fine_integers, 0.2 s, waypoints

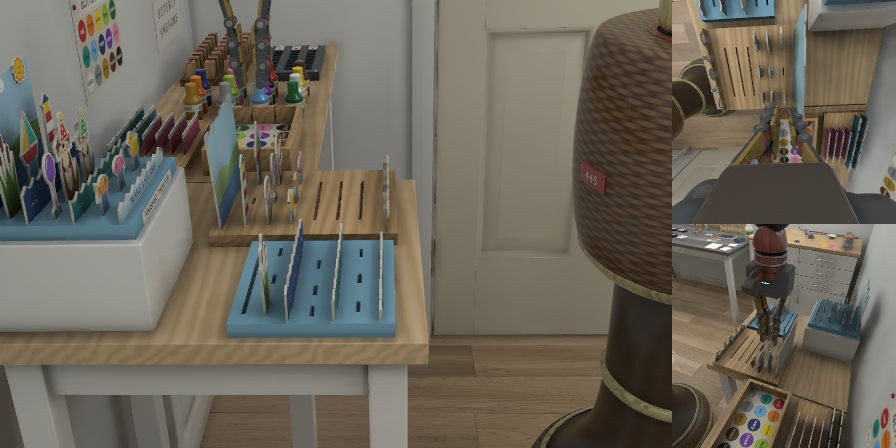R 643 -117 972, -1 1 -100, 95 -31 -1, 13. Camera 808 943 1261, -22 -87 -43, -96 26 -4
64326,-11704,97241,-25387,-18358,26,1299

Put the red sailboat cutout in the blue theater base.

64337,-11861,96369,-25439,-18393,95,1300
